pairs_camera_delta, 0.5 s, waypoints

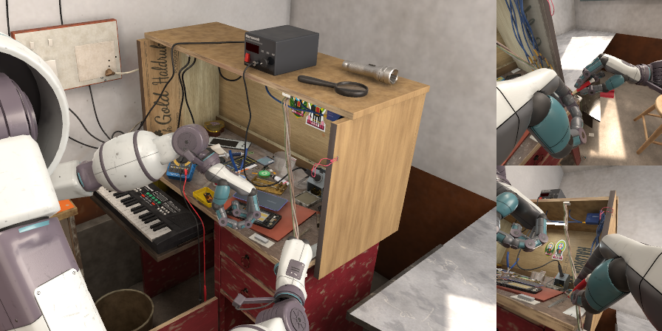R 104 213 1219, 6 3 100, 38 -93 1, 0, tips 21 43 153, 24 70 155, 9 56 79. L -28 159 1236, 0 100 2, -100 0 -5, 0, tips 25 -50 133, 28 -66 135, 9 -55 84. Base. Camera 1592, 3 -88 -47

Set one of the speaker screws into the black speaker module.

R: position x=+1 y=+2 z=-3 thumb thumb_x=+2 thumb_y=+9 thumb_z=-3 index index_x=+1 index_y=-8 index_z=-2 middle middle_x=+0 middle_y=+0 middle_z=+0 | L: position x=+0 y=+0 z=+0 thumb thumb_x=+0 thumb_y=-1 thumb_z=-1 index index_x=+0 index_y=+2 index_z=-1 middle middle_x=+0 middle_y=+0 middle_z=+1 | base forward=+2 left=+3 turn_left=+0.0
